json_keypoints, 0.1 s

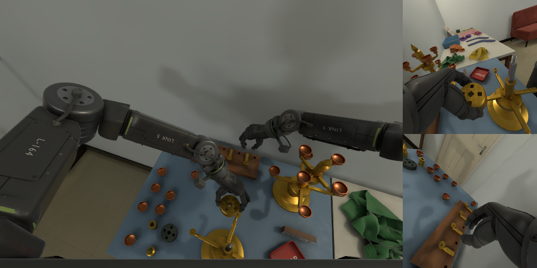R 504 -181 182, 0 0 -100, 34 94 0, 18, tips 13 24 104, 20 54 105, 5 54 105, -9 34 56, -18 33 50. L 281 -84 210, -41 8 -91, 17 99 1, 53, tips 13 -8 105, 20 -73 106, 5 -73 105, -9 -35 47, -18 -35 43. Base. Head 0 54. Camera 128 -1 790, 58 0 -82, 0 -100 0
{"right": {"points": [504.0, -180.9, 302.3, 497.2, -198.9, 182.3, 510.2, -163.3, 182.2], "thumb": [12.5, 24.0, 104.5], "index": [19.9, 54.5, 105.3], "middle": [5.4, 54.5, 105.3], "ring": [-8.6, 34.2, 55.5], "little": [-17.7, 32.9, 49.6]}, "left": {"points": [330.0, -93.2, 319.4, 287.1, -48.3, 210.5, 274.7, -119.9, 210.1], "thumb": [12.7, -7.7, 104.7], "index": [19.9, -72.6, 105.5], "middle": [4.6, -73.4, 105.3], "ring": [-8.5, -35.3, 47.4], "little": [-18.1, -34.6, 42.7]}, "base": [0.0, 0.0, 0.000], "head": [0.001, 0.950]}

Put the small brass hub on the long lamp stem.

{"right": {"points": [503.7, -181.0, 302.5, 497.0, -199.1, 182.5, 510.0, -163.5, 182.4], "thumb": [12.6, 23.7, 104.5], "index": [19.8, 54.5, 105.3], "little": [-18.2, 33.0, 48.8]}, "left": {"points": [276.4, -104.7, 372.0, 245.1, -55.2, 263.3, 217.8, -106.2, 263.4], "thumb": [15.2, -40.8, 96.9], "index": [18.3, -54.7, 103.6], "middle": [5.0, -55.6, 102.0], "ring": [-8.6, -35.5, 47.3], "little": [-17.7, -34.6, 42.6]}, "head": [0.003, 0.949]}
